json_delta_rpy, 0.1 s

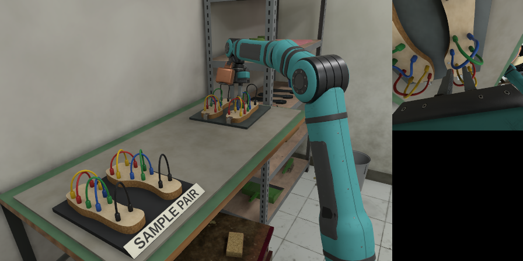R 644 -417 97, -13 27 -95, -98 -17 9, 22. Camera 47 670 490, 56 -73 -39, -81 -58 -6

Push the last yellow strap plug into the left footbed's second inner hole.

{"arm": {"position": {"x": -0.7, "y": 2.7, "z": -5.6}}}
